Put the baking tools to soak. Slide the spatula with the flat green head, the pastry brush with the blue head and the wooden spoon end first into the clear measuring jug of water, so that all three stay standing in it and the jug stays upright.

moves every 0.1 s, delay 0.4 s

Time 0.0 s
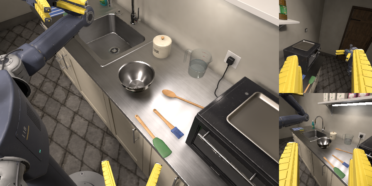C552 R492643300503507600600509497110e472722225 L445587396579507439443472423110e426643487

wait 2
L503501499499500502500
L507503498497500505500
L511505497496500508500
L515508496494499511500e504500498
L520511494493499515500e504500498
L524514492491498518500e506500496
L527517491490497521500e509501495
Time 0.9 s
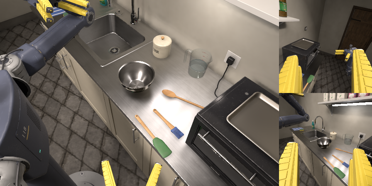C552 R492643300503507600600509497110e472722225 L447587396578509438444467424110e427643487

L530521490489496523500e510501494
L533526489489495525500e511502493
L535531488489493528500e512502493
L536536487488491530500e512502492
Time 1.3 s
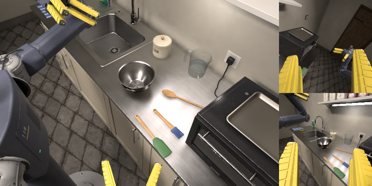C552 R492643300503507600600509497110e472722225 L456593393576520438456446428110e430644485

L537541487488488531500e512503492
L536547487490486532500e513503491
L535552487491484532500e514503490
L533556488492482532500e513504490
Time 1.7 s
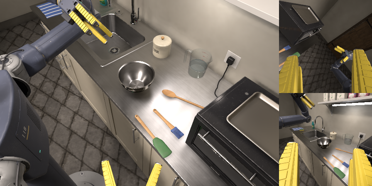C552 R492643300503507600600509497110e472722225 L471604388569539439488423437110e435644482

L531561489493479532500e513504490
L528564491495478531500e513504490
L523567493497477530500e513504489
L519568496499475528500e512504490
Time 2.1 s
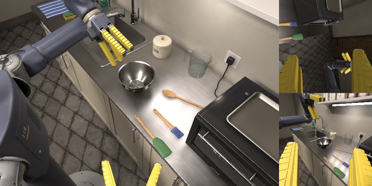C552 R492643300503507600600509497110e472722225 L486625382557561445538421452110e440646478

L515569499501474526500e511504490
L511568502503475524500e511504490
L507565505505475522500e510504490
L503562508506476520500e509504491
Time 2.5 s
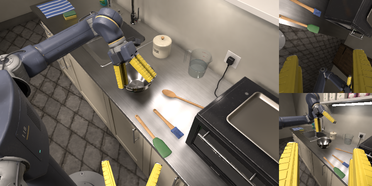C552 R492643300503507600600509497110e472722225 L498653378541580457581447477110e446648474

L500558509507477517500e508504492
L498554511508478514500e507504492
L496548512508481512500e507503493
L495542512508483510500e506503494
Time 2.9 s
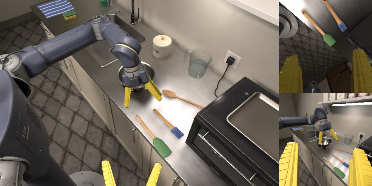C552 R492643300503507600600509497110e472722225 L502682379523593473597479510110e451651469

L496535512507485508500e505502495
L495529511506487506500e504502496
L496523509506490505500e503502496
L496517507505493503500e503501497
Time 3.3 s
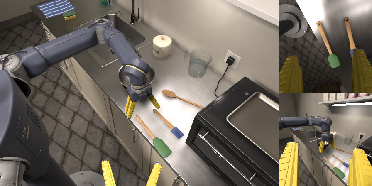C552 R492643300503507600600509497110e472722225 L501705384509599488592496538110e454653466

L498511504503495502500e502500498
L499505502
hold
hold
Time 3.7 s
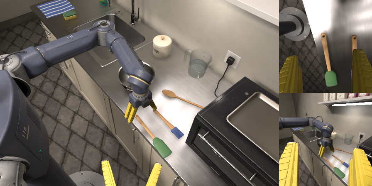C552 R492643300503507600600509497110e472722225 L499716388501600498584500554110e455654464

hold
L500503501500500500460
L499507501500500500460
L499511501500500500460
L500514500
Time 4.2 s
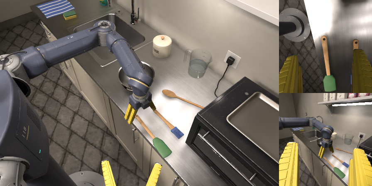C552 R492643300503507600600509497110e472722225 L499718389500600500582500557110e456654464

L500516500500500500460
L500515500500500500460
L500515500500500499460
L500515500500500499465
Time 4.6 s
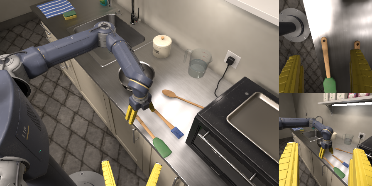C552 R492643300503507600600509497110e472722225 L498722389500600500582500557097e455656464

L499515500
L500514500
L500512500
L500510500
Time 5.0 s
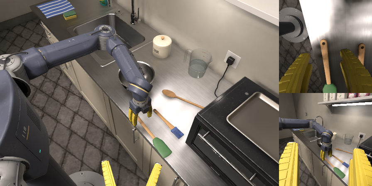C552 R492643300503507600600509497110e472722225 L498729389500600500582500557063e455661463

L500508500
L500506500
hold
hold
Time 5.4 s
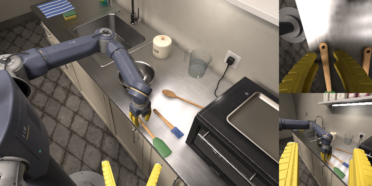C552 R492643300503507600600509497110e472722225 L498734389500600500582500557038e455664463

L501503499500500501490
L502502498500500501490
L502502498500501500490
hold
